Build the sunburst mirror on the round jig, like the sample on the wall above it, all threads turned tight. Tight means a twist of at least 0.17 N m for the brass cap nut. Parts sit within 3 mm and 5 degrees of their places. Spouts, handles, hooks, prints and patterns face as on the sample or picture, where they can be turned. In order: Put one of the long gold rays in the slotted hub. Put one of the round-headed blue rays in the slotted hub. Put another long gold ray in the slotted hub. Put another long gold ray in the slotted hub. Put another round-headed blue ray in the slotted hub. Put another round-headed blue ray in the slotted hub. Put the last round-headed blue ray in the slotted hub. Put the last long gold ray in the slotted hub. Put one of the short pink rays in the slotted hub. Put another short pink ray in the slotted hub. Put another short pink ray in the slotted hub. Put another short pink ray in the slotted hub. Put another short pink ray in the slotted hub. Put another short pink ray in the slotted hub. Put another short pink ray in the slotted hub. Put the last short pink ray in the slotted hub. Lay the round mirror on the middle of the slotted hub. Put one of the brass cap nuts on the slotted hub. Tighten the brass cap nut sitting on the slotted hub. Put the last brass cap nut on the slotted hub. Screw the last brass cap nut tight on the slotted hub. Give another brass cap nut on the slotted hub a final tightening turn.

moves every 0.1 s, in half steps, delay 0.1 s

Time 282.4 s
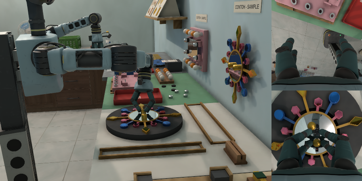C518 R502613528490591459403500525011t519485629i519511627m481518630r481483630e486546479 L439571662500600500533500406112t519566631i519434631m481434631r481566631e366538666

Rt500525485i500466475m500456468r500543469
Rt500514492i500480486m500459472r500540473
R499498496t500508496i500488493m500466480r500533481
Rt500502499i500496498m500473486r500525487
Rt500496502i500504502m500482492r500517493
Rt500490504i500513506m500492497r500507498
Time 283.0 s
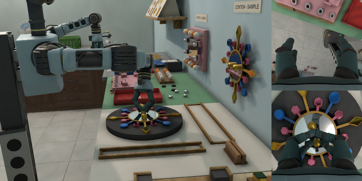C518 R502613528490591459403500524000t519491626i519502622m481517630r481483630e486546479 L439571662500600500533500406112t519566631i519434631m481434631r481566631e366538666

Rt500487505i500518507m500498499r500501500
Rt500496502i500507504m500489497r500510497
Rt500514494i500483491m500471486r500528486
Rt500528484i500464474m500457470r500542471
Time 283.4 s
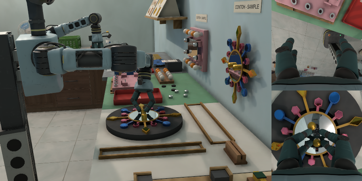C518 R502613528490591459403500525011t519485629i519512627m481518630r481483630e486546479 L439571662500600500533500406112t519566631i519434631m481434631r481566631e366538666

Rt500525485i500466474m500456468r500543469
Rt500514492i500479485m500459472r500540473
Rt500508496i500488492m500466479r500533480
Rt500502499i500496498m500473486r500525487
Rt500496502i500504502m500482492r500516493
Rt500490504i500513506m500491497r500507498
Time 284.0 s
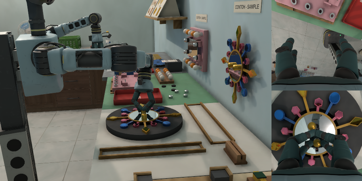C518 R502613528490591459403500524000t519491625i519502622m481517630r481483630e486546479 L439571662500600500533500406112t519566631i519434631m481434631r481566631e366538666

Rt500487505i500518507m500498499r500501500
Rt500496502i500507503m500489496r500510497
Rt500513494i500483491m500471485r500528486
Rt500528484i500464474m500457470r500542471
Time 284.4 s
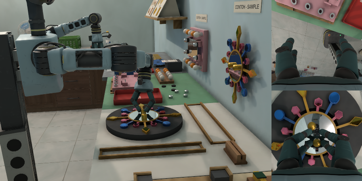C518 R502613528490591459403500525017t519482630i519515628m481518631r481482630e486546479 L439571662500600500533500406112t519566631i519434631m481434631r481566631e366538666

Rt500525485i500466475m500456468r500543469
Rt500514492i500480486m500459472r500540473
Rt500508496i500488493m500466479r500533480
Rt500502499i500496498m500473486r500525487
Rt500496502i500504502m500482492r500517493
R497498499500502500500t500490504i500513506m500492497r500507498
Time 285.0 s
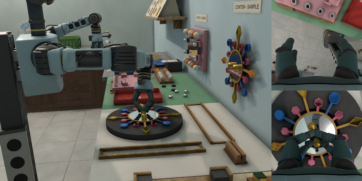C518 R502613528490591459403500524000t519491625i519502622m481517630r481483630e486546479 L439571662500600500533500406112t519566631i519434631m481434631r481566631e366538666

R497498499500510500500t500487505i500518507m500498499r500501500
R497498499500520500500t500496502i500507503m500489496r500510496
R496500499500534500500t500513494i500483490m500471485r500528485
R496500499500548500500t500528484i500464474m500457470r500542470
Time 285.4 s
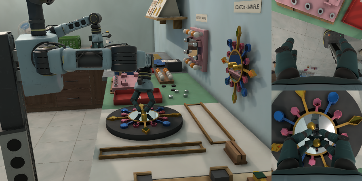C518 R502613528487590459405500531017t519481630i519515628m481518630r481482630e486547479 L439571662500600500533500406112t519566631i519434631m481434631r481566631e366538666

R494500500500562500500t500525485i500466475m500456468r500543469e501500496
R494498502502574499500t500514492i500480486m500459472r500540473
R492498502502580499500t500508496i500489494m500466480r500532481
R492498502500580500500t500502499i500497499m500474486r500524488
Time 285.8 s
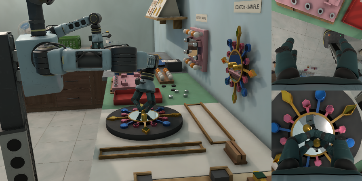C518 R501613529474590466421500562000t519492625i519501621m481516630r481484629e486547478 L439571662500600500533500406112t519566631i519434631m481434631r481566631e366538666

R492498502500574500500t500496502i500505503m500483493r500515494
R494498502500566500500t500490504i500513506m500492497r500506498
R494498502500554500500t500487505i500518507m500498499r500500501
R496498501500542500500t500496502i500507503m500489496r500508497
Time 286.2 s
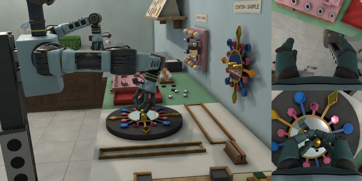C518 R500613530463591480452500588006t519486628i519508625m481518631r481483629e485548474 L439571662500600500533500406112t519566631i519434631m481434631r481566631e366538666

R498498501500526500500t500514494i500483491m500470485r500527487
Rt500528484i500464474m500457469r500542471
Rt500525485i500466475m500456468r500542470
Rt500514492i500480486m500459471r500539473
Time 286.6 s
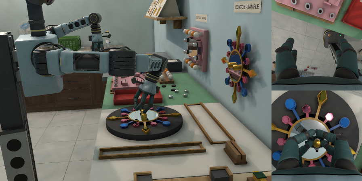C518 R499613530460590485466500594000t519492625i519502622m481516630r481484630e485549472 L439571662500600500533500406112t519566631i519434631m481434631r481566631e366538666

Rt500508496i500489493m500466479r500532481
Rt500502500i500497499m500474487r500524488
Rt500496502i500505502m500482492r500516493
Rt500490504i500513506m500492497r500506498
Rt500487505i500518507m500498499r500501500
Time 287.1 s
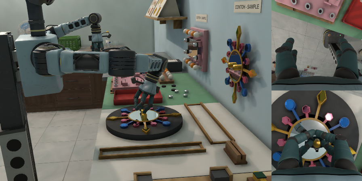C518 R499613531459590485466500594006t519486628i519508625m481518631r481483630e485549472 L439571662500600500533500406112t519566631i519434631m481434631r481566631e366538666

Rt500494502i500508504m500491497r500507498
Rt500512494i500484492m500472486r500526487
Rt500527485i500464476m500458472r500541473
Rt500526485i500465474m500456468r500543469
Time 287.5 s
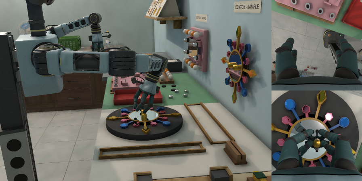C518 R499613531459590485466500594000t519492625i519502623m481516631r481484630e485549472 L439571662500600500533500406112t519566631i519434631m481434631r481566631e366538666

Rt500515492i500479485m500459471r500540472
Rt500509496i500488492m500466478r500533480
Rt500503499i500496498m500473486r500525487
Rt500497502i500504502m500482492r500517493
Rt500491504i500512505m500491496r500507497
Rt500487505i500518507m500498499r500501500
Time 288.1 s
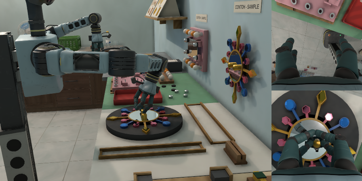C518 R499613530459590485467500594000t519488627i519505624m481517631r481483630e485549472 L439571662500600500533500406112t519566631i519434631m481434631r481566631e366538666

Rt500495502i500507504m500489496r500509497
Ri500503501m500490496r500508497
Rt500499500i500503501m500496498r500503498
Rt500493501i500510502m500504500r500496500
Rt500492502i500512503m500506500r500493501
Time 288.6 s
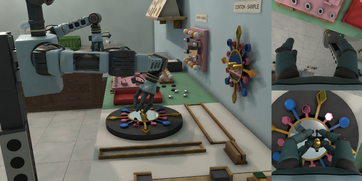C518 R499613531459590486467500594017t519482630i519515628m481518631r481482630e485549472 L439571662500600500533500406112t519566631i519434631m481434631r481566631e366538666

Rm500507500r500493501
hold
R497498497500492500500i500502501m500502500r500498500
R499498496500478500500
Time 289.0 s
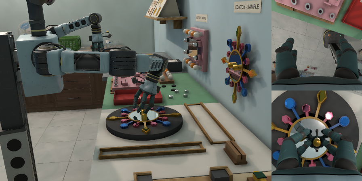C518 R500613531460590485466500594034t519475631i519525631m481525631r481476631e485549472 L439571662500600500533500406112t519566631i519434631m481434631r481566631e366538666

R500498494500456500500
R502498493502436499500t500501500i500499500
R504498492502414499500
R504500492500394500500
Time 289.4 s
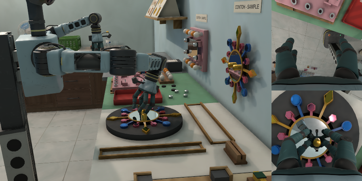C518 R500612530465591476443500583034t519475631i519525631m481525631r481476631e486548476 L439571662500600500533500406112t519566631i519434631m481434631r481566631e366538666

R506500492499388498500
R506500494499392498500
R506498494499410498500t500505500i500495500m500496500r500505500
R505500496498428501500
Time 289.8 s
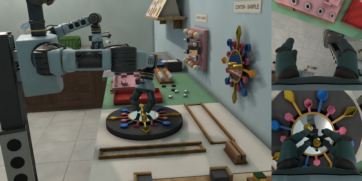C518 R502613529486591461406500535033t519476631i519525631m481525631r481476631e486546479 L439571662500600500533500406112t519566631i519434631m481434631r481566631e366538666

R503502497498450501500t500505500
Rt500503500i500496500m500496500r500504500
Rt500501500i500499500m500500501r500501500
Rt500504499i500494499m500495499r500506499
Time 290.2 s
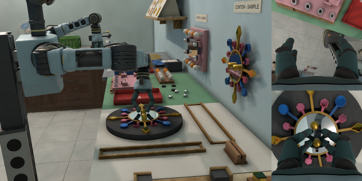C518 R503613528497590457400500508022t519482631i519520631m481520631r481481631e486546479 L439571662500600500533500406112t519566631i519434631m481434631r481566631e366538666

Rt500501500i500498500m500498500r500501500
Rt500504499i500494499m500494499r500506499
Rt500502500i500498500m500501500r500499500
Rt500507497i500490496m500489496r500511496
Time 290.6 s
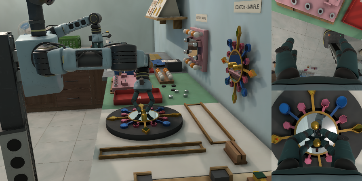C518 R503613528497590457400500507015t519484631i519516630m481518631r481482631e486546479 L439571662500600500533500406112t519566631i519434631m481434631r481566631e366538666

Rt500515493i500477489m500475489r500525488
Rt500522488i500467479m500464479r500537478
Rt500516491i500475484m500466481r500534480
Rt500510495i500485491m500471485r500529484
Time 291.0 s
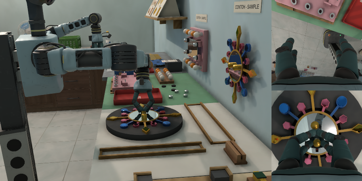C518 R503613528497590457400500507000t519493627i519504626m481517630r481484630e486546479 L439571662500600500533500406112t519566631i519434631m481434631r481566631e366538666

Rt500503499i500494497m500480491r500520491
Rt500496501i500504501m500489496r500511496
Rt500491503i500512504m500498499r500503499
Rr500503499
Rt500497501i500504501m500493497r500508497
Rt500510496i500485493m500478491r500522490
